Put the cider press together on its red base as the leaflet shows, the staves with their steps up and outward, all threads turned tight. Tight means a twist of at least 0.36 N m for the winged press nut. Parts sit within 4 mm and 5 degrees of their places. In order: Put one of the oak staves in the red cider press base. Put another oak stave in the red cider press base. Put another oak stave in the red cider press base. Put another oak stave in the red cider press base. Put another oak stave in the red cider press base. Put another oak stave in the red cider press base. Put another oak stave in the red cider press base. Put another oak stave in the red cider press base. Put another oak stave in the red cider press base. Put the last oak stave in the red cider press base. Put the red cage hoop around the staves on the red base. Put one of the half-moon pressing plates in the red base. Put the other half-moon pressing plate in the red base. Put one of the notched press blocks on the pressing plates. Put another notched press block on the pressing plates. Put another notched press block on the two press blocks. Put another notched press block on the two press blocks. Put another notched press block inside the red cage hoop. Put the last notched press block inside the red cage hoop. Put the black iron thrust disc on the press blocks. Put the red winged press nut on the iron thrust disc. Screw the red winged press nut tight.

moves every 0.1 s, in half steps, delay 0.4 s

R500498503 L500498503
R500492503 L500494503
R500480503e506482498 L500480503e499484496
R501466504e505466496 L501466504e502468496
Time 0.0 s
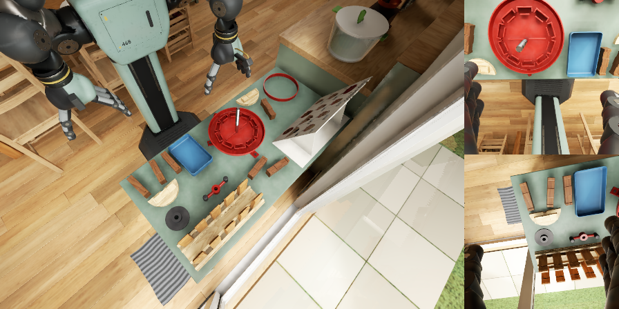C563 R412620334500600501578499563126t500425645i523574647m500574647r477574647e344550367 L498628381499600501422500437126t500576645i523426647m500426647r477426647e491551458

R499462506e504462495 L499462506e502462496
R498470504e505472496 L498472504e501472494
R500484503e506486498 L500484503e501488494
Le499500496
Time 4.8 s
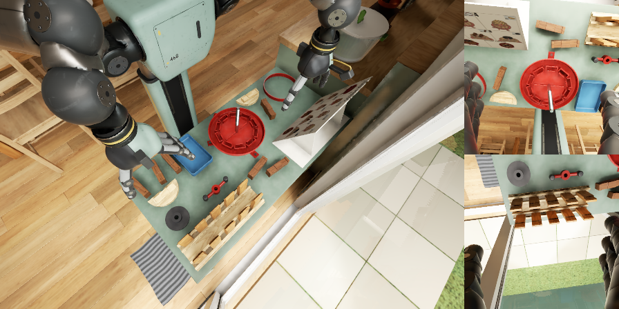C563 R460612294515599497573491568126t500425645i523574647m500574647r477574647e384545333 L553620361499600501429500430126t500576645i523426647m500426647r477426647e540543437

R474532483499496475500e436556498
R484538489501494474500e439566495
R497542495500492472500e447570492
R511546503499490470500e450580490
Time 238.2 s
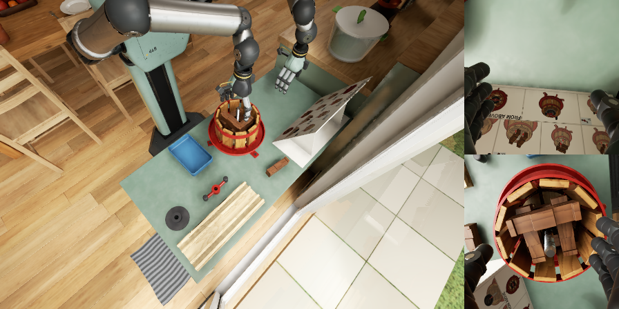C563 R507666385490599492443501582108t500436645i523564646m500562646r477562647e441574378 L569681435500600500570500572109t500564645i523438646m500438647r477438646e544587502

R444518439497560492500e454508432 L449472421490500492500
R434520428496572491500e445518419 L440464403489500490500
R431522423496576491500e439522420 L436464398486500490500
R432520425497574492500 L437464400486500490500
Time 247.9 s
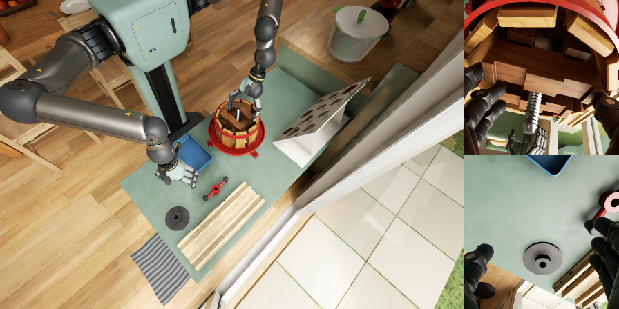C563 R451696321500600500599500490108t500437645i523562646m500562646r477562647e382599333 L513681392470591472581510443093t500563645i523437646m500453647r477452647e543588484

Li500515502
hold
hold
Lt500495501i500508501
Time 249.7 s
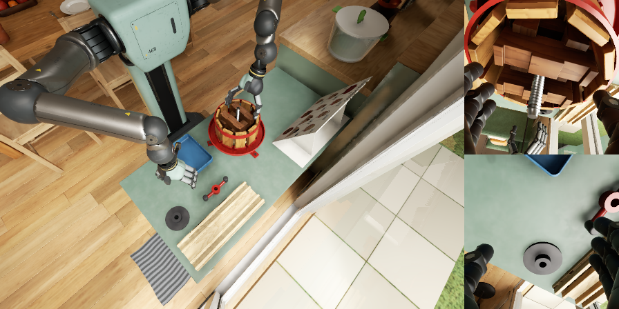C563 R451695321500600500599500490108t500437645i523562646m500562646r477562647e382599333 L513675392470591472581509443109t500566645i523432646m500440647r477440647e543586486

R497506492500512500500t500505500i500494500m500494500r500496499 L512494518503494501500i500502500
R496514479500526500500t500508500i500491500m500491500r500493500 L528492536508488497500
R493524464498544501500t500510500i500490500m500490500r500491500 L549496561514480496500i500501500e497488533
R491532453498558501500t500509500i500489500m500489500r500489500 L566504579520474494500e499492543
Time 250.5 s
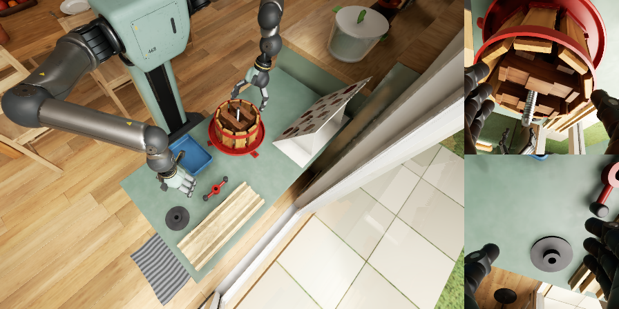C563 R450700314499600500594501465090t500445645i523552646m500552646r477554646e383602332 L522674402475594476588512454109t500564645i523437646m500438647r477438647e543585492

R490538444497566499500t500509500i500496500m500495500r500495500 L570546586518472488500
R491534449497560499500t500499500i500499500m500499500r500499500 L568546582516472487500
R491528461499546498500t500502500i500496500m500497500r500495500e523524499 L565548582516472487500
R494518476499530498500i500499500m500499500r500499500 L561546575514474489500
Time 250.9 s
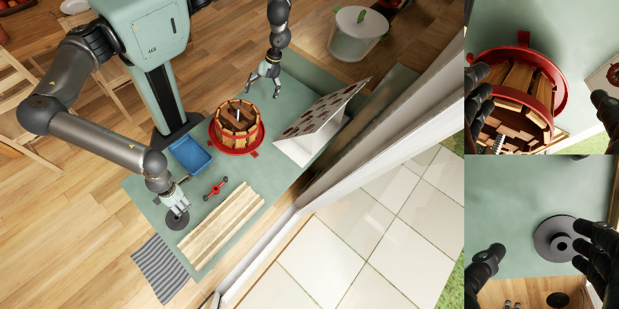C563 R449709302500600501564501423072t500452645i523541646m500542646r477540646e386609331 L538681421485598486596512476109t500564645i523438646m500438647r477438647e545589503

R498506489498516501500t500505500i500499500m500498500r500499500 L547536558511480491500
Rt500505500 L532524541507486493500
Rt500501500i500499500r500499500 L514510522504492495500
R497498502t500505500i500497500m500497500r500497500
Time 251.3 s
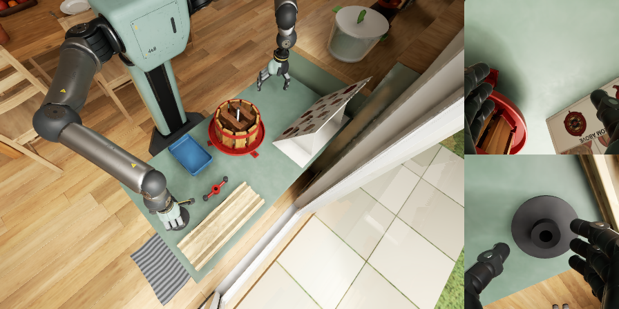C563 R447716291500600500529500404065t500455645i523538646m500538646r477537646e389616330 L553691439495600496600505498109t500564645i523438646m500438647r477438647e546595511

Rt500501500i500500501m500500501r500500501
Rt500504500i500498500m500498500r500499500
Rt500501500i500501500m500501500r500502500
hold
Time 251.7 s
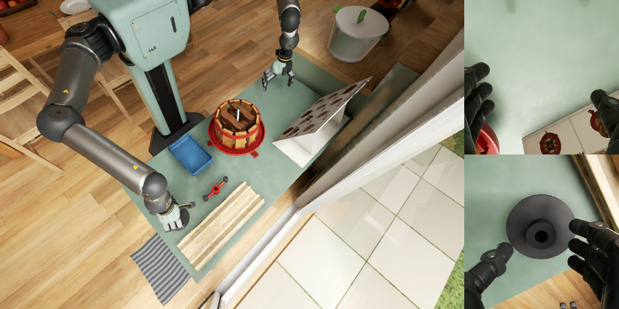C563 R447717291499600500524500403060t500459645i523537646m500537646r477536646e391617330 L559696446499600500600501508109t500564645i523438646m500438647r477438647e547598515

Rr500501500
L497498499
hold
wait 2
R498514501501500497500t500504500i500497500m500496500r500496500
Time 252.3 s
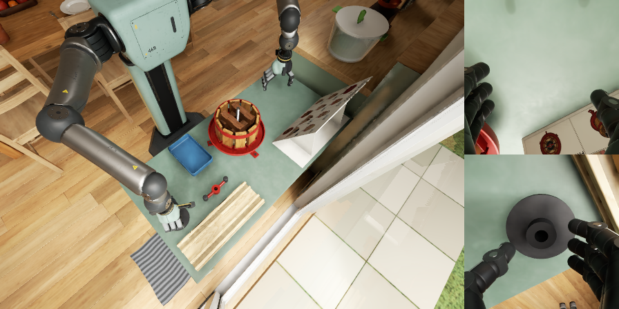C563 R447717291499600500524500403057t500462645i523537647m500537647r477537647e391617330 L559696446500600500600500507109t500564645i523438646m500438647r477438647e547598514

R498530501t500505500i500495500m500495500r500495500
R498536501t500505500i500495500m500495500r500495500
R499530503t500505500i500495500m500495500r500495500
R499518503t500505500i500495500m500495500r500495500
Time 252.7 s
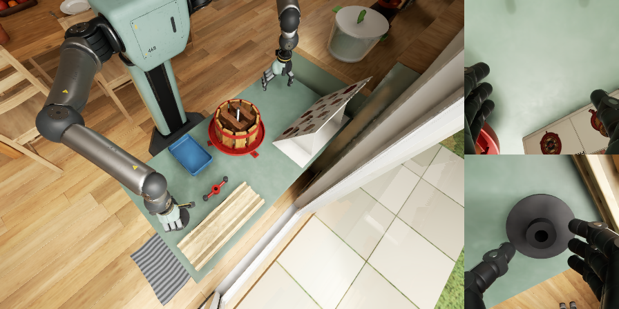C563 R447717290500600500525500403057t500462645i523537647m500537647r477537647e391617330 L559696446500600500600500507109t500564645i523438646m500438647r477438647e547598514

Rt500505500i500495500m500495500r500495500
Rt500505500i500495500m500495500r500495500
Rt500506500i500495500m500495500r500495500
Rt500506500i500495500m500495500r500495500
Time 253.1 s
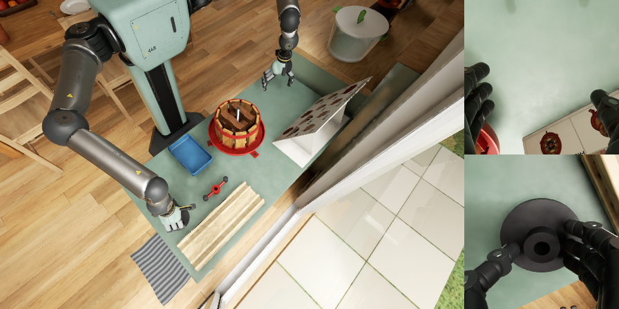C563 R447725291500600500524500403046t500467645i523531647m500531647r477531647e391621330 L559696446500600500600500507109t500564645i523438646m500438647r477438647e547598514

Rt500501500i500495500m500499500r500495500
Ri500495500r500495500
Ri500495500r500495500
Ri500495500r500495500
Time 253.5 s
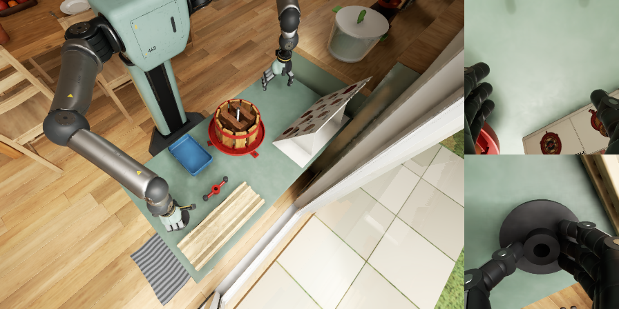C563 R447725291500600500524500403036t500472645i523525647m500526647r477525647e391621330 L559696446500600500600500507109t500564645i523438646m500438647r477438647e547598514

Ri500495500r500495500
Ri500495500r500495500
Ri500495500r500495500
Ri500495500r500494500
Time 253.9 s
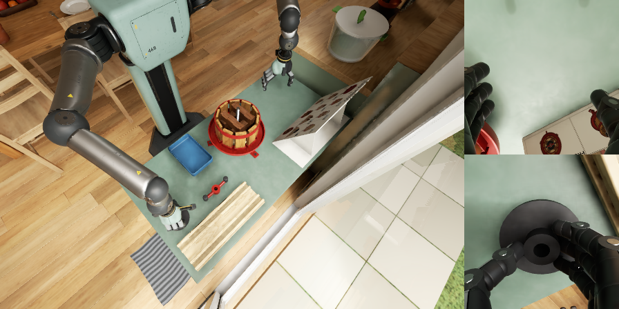C563 R447725291500600500524500403036t500472646i523519647m500526647r477519647e391621330 L559696446500600500600500507109t500564645i523438646m500438647r477438647e547598514

Ri500495500r500500499
Ri500495500
Ri500495500
Rt500506498i500498499m500497499r500496499
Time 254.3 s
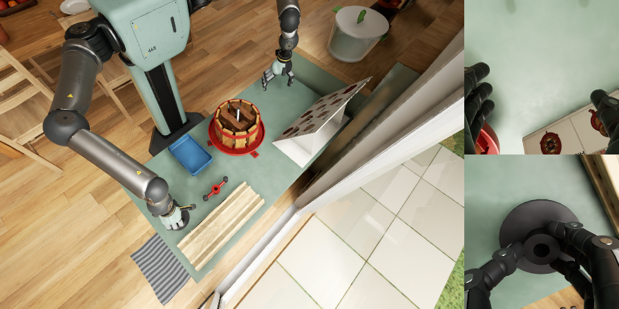C563 R447725291500600500524500403036t500472645i523514647m500526647r477514647e391621330 L559696446500600500600500507109t500564645i523438646m500438647r477438647e547598514

Rt500516495i500494497m500492498r500491498
Rt500521493i500491496m500489497r500488497
Ri500491496m500489497r500490497
Ri500490495m500488496
R497498499t500519493m500487496r500494497
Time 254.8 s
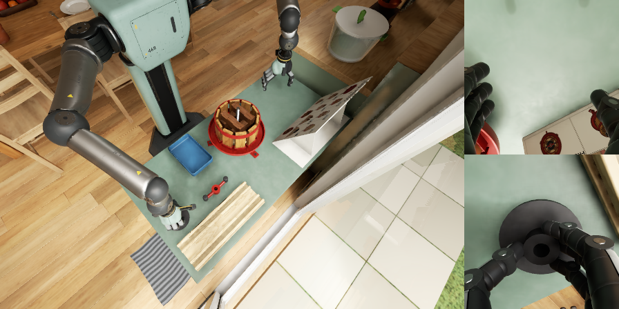C563 R447725291500600500524500403036t500472645i523510647m500526647r477515646e391621330 L559696446500600500600500507109t500564645i523438646m500438647r477438647e547598514

Rt500520493
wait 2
R500476504500498500500
R506452513500496500500
R527434537500488500500t500522491i500489495m500486496r500493497e502458503
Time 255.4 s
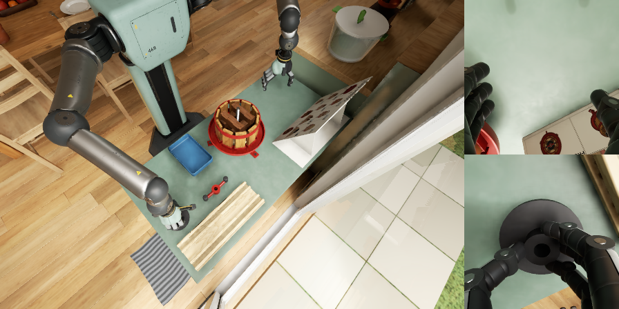C563 R447725291500600500525500403032t500475645i523509646m500525646r477510645e391621330 L559696446500600500600500507109t500564645i523438646m500438647r477438647e547598514

R542424565500478500500t500525490i500487495m500484496r500492497 Le498498494
R552424581500472500500t500526489i500486494m500483495r500491496
R557430584500470500500
R556438586500470500500
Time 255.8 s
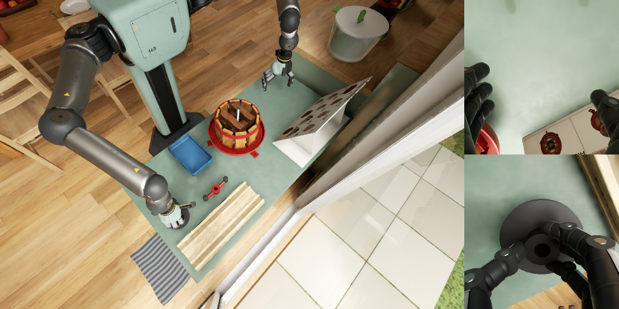C563 R448719292500600500527500404032t500475645i523509646m500525646r477510645e390619330 L559696445500600500600500507109t500564645i523438646m500438647r477438647e547598514

R558434586500470500500
R557432587501470502500e549450521 L498498501
R556432586503470501500e552444526
R557432587502470499500e553444530
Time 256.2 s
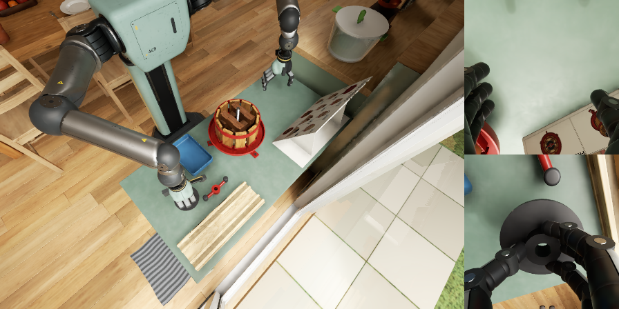C563 R460705309500600500547500412032t500476644i523509646m500526647r477510645e392609331 L559696446500600500600500507109t500564645i523438646m500438647r477438647e546597514

R554436584500472500500e554442536
R557434587500470500500e558446541
R556434586500470500500e555458541
R556434586500470500500e557448551
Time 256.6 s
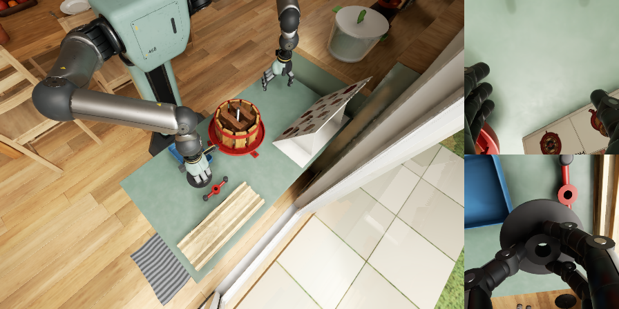C563 R472691328500600500566500424032t500476644i523509646m500526647r477510645e400599335 L559696446500600500600500507109t500564645i523438646m500438647r477438647e546597514

R554434584502470499500e554444558
R554434584502470499500e555454559
R553434582500472500500e555464559
R553436582500472500500e552458569
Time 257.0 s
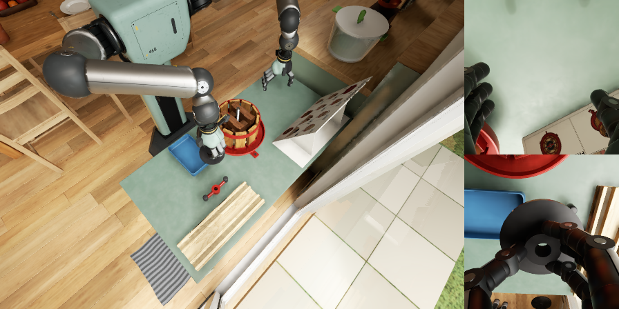C563 R485677347500600500581500441032t500476644i523509646m500526647r477510645e411588343 L559696446500600500600500507109t500564645i523438646m500438647r477438647e546597514

R550444580502472499500t500524490i500485493m500482494r500492497e546456575
R533474555500480500500e535480551
R517502530500490500500e525504520
R504510509502496499500e512508504
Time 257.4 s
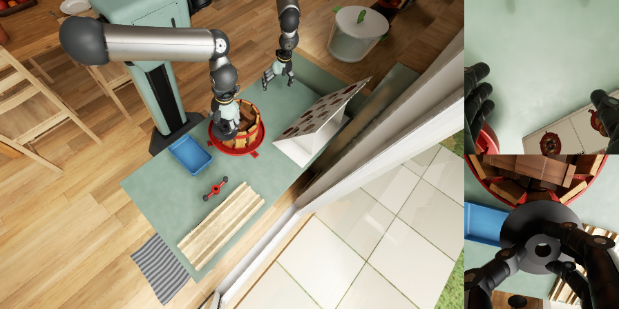C563 R498664365500600500592500461032t500476644i523509647m500526647r477510645e423577356 L559696446500600500600500507109t500564645i523438646m500438647r477438647e546597514

hold
hold
hold
hold
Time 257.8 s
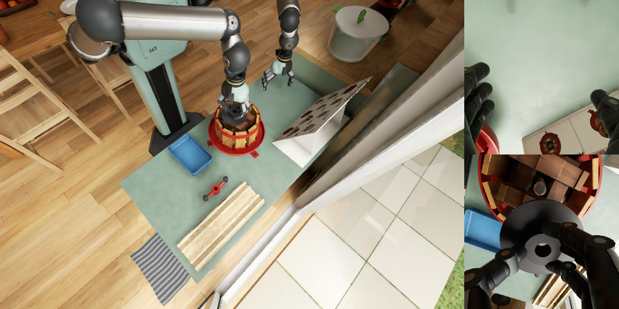C563 R505661376499600500596501473032t500476644i523509646m500526647r477510646e430572367 L559696446500600500600500507109t500564645i523438646m500438647r477438647e546597514

hold
R494496499
hold
hold
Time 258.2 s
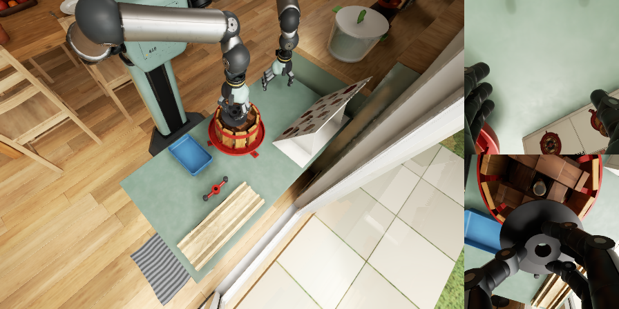C563 R505661376500600501596501473032t500476644i523509646m500526647r477510646e430572366 L559696446500600500600500507109t500564645i523438646m500438647r477438647e546597514

R496496501
hold
hold
R503496519499500498500
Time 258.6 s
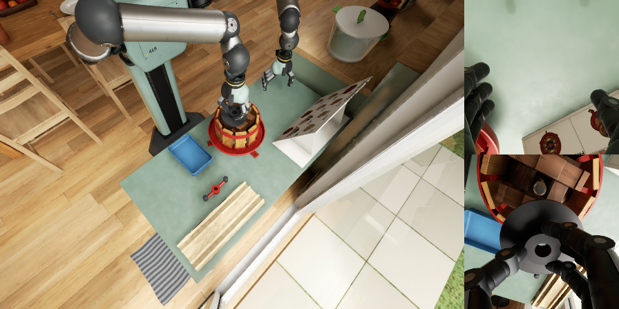C563 R504661375500600501596501473032t500476644i523509646m500526647r477510646e430572366 L559696446500600500600500507109t500564645i523438646m500438647r477438647e546597514

R509498539
R514502555501500497500
R515504557
R510510541501500497500i500484492m500481494r500493498
R504516521
R498520508
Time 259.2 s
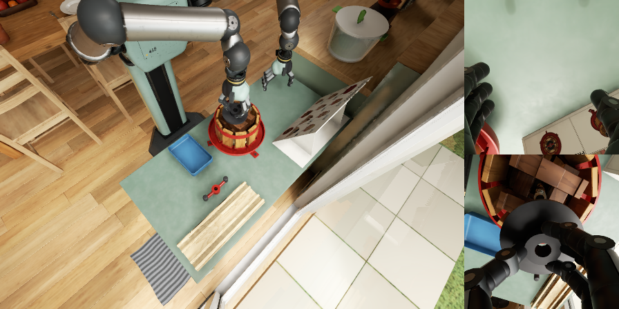C563 R506662379500600500596500473032t500476644i523509646m500526647r477510646e431572367 L559696446500600500600500507109t500564645i523438646m500438647r477438647e546597514

R497522502
R497528499e508516495
R497536499e509518496
R497536499e510520493
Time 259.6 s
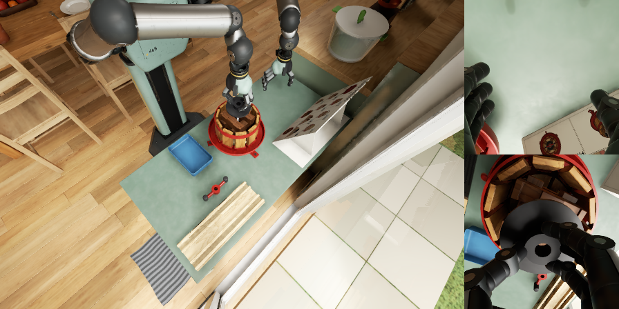C563 R509665388502600500596499473032t500476644i523509646m500526647r477510646e435575369 L559696446500600500600500507109t500564645i523438646m500438647r477438647e546597514

R497530499e510520493
R496514498e505510497
Re503502501
R497498499
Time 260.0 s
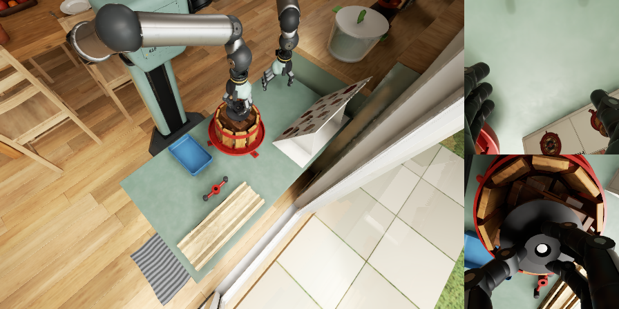C563 R509672389502600501596499473032t500476644i523509646m500525647r477510646e437578368 L559696446500600500600500507109t500564645i523438646m500438647r477438647e546597514

hold
R497500499t500519493i500488495m500486496r500495498
Rt500506498i500496498m500495499r500498499
R497498499t500499500i500501500m500501500r500501500
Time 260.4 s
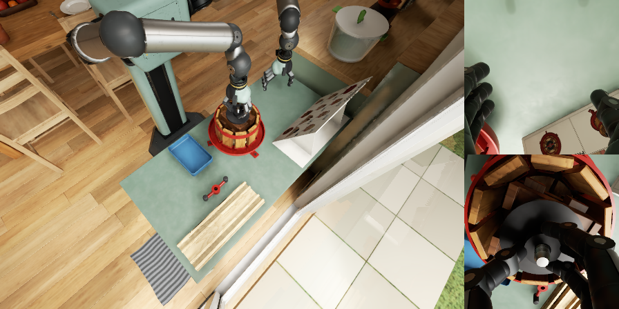C563 R509677389502600501596498473032t500476644i523509646m500525647r477509646e438581367 L559696446500600500600500507109t500564645i523438646m500438647r477438647e546597514

hold
Ri500501500m500501500r500501500
Rt500500499i500501500m500501500r500502500
Rt500498500i500503500m500503500r500504500
Rt500493500i500509500m500507500r500511501
Rt500489500i500515499m500509499r500517500
Rt500488500i500523499m500510500r500525500
R496494501t500489500i500520500m500509500
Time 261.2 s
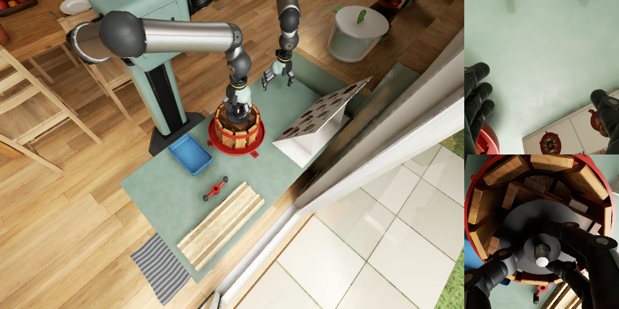C563 R509677389502600501596499473037t500473644i523511647m500528647r477510646e438581367 L559696446500600500600500507109t500564645i523438646m500438647r477438647e546597514

R496474501t500494500i500512500m500505500r500511500
R496454498500496500500m500502500
R491442482499480498500t500500501m500499500
R483444463499460498500t500502501m500498500e471460507
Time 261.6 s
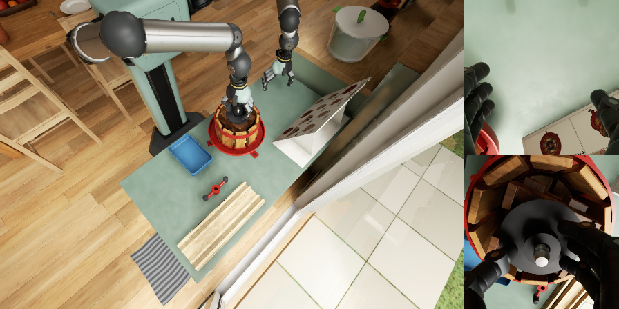C563 R509677389502600501596499473057t500463645i523529646m500537647r477531646e438581367 L559696446500600500600500507109t500564645i523438646m500438647r477438647e546597514

R478470445498442501500t500503500m500497500e471468502
R475496435498430501500t500502500m500497500e477482494
R475510433498426501500e478490488
R476514430497422499500e479492490
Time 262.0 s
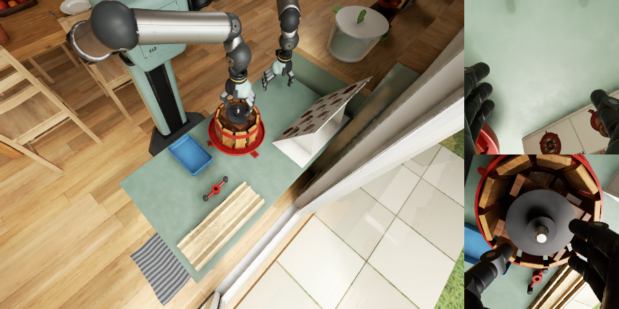C563 R508667386502600501599498483064t500459645i523537646m500540647r477537646e435576368 L559696446500600500600500507109t500564645i523438646m500438647r477438647e546597514

R474518431497422499500
R471522430498422501500e486510478
R473532432498422501500e490528463
R473544429497422499500e493546452
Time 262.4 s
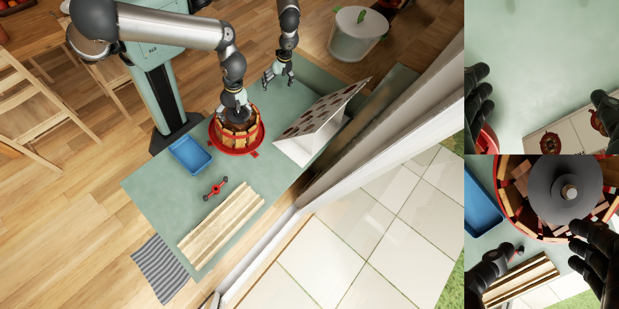C563 R503666372502600501594498535059t500461645i523537646m500538647r477537646e428570366 L559696446500600500600500507109t500564645i523438646m500438647r477438647e546597514

R476552430497424499500e492558448
R474558431497424499500e494562451
R474568434497424499500e495566456
R474576434498424501500e498568461
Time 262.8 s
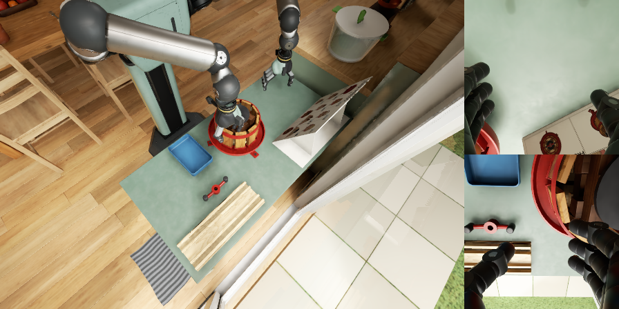C563 R498673357501600501558499582059t500461645i523537646m500537647r477537646e424572361 L559696446500600500600500507109t500564645i523438646m500438647r477438647e546597514

R474582431498424501500e500574464
R474586431497424499500e498574468
R474588434497424499500e500574474
R476584437497426499500e500574478
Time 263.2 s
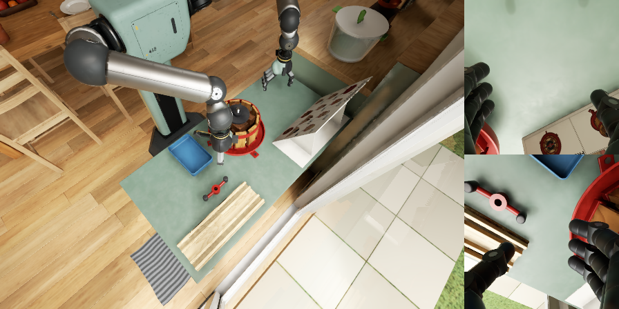C563 R493687342501600501503499600059t500461645i523537646m500537647r477537646e421585350 L559696446500600500600500507109t500564645i523438646m500438647r477438647e546597514

R480564451497442499500e502564484
R485542467497462499500e502544492
R492520484499480498500e503522498
Re506512501
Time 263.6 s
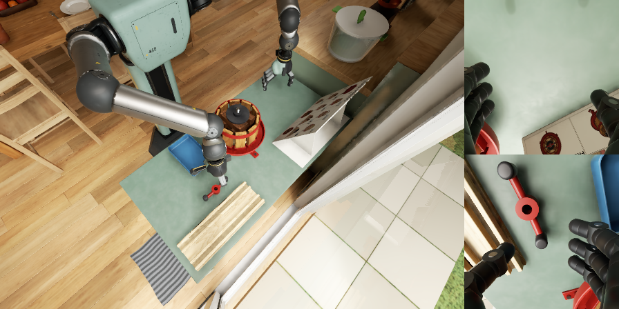C563 R488706327500600501449499586059t500461645i523537646m500537647r477537646e421601342 L559696446500600500600500507109t500564645i523438646m500438647r477438647e546597514

hold
hold
R497520502498502501500t500502500i500499501m500498500r500499501
R496542505t500505500i500495501m500495500r500495501
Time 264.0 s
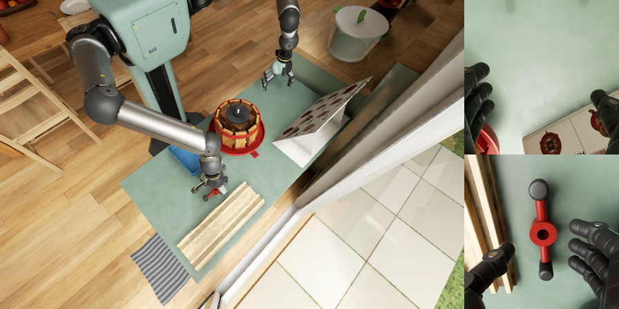C563 R486714320500600500429500570059t500461645i523537646m500537647r477537646e420610340 L559696446500600500600500507109t500564645i523438646m500438647r477438647e546597514

R496550505m500495500r500495500
R497544502t500505500i500495500m500495500r500495500
R498526501t500505500i500494500m500495500r500495500
Rt500505500i500494500m500495500r500495500
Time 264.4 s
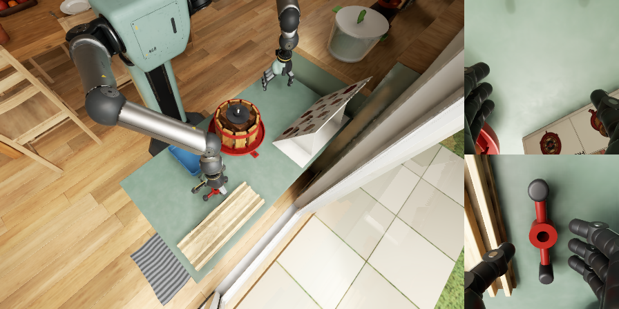C563 R486718321500600500429500571057t500462645i523537647m500536647r477537647e420611340 L559696446500600500600500507109t500564645i523438646m500438647r477438647e546597514

Rt500505500i500494500m500495500r500495500
Rt500506500i500494500m500494500r500495500
Rt500506500i500494500m500494500r500495500
Rt500506500i500494500m500494500r500495500
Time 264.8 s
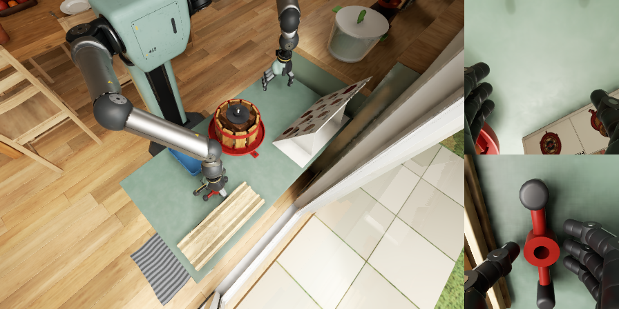C563 R486725321500600500429500571046t500467645i523530647m500530647r477530647e422617340 L559696446500600500600500507109t500564645i523438646m500438647r477438647e546597514

Rt500501500i500494500m500499500r500495500
Ri500494500r500495500
Ri500494500r500495500
Ri500494500m500499499r500495500
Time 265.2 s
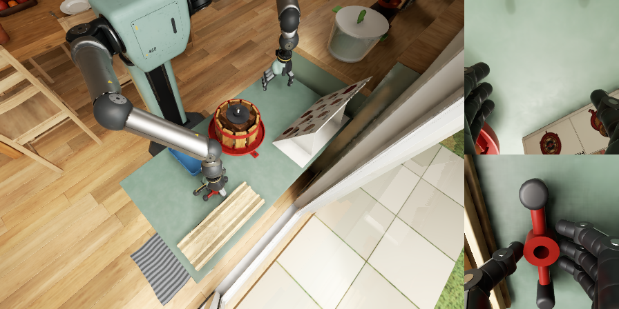C563 R486725321500600500429500571035t500473645i523523647m500525647r477525647e422617340 L559696446500600500600500507109t500564645i523438646m500438647r477438647e546597514

Ri500494500r500495500
Ri500494500r500495500
Ri500499500r500495500
Rr500495500
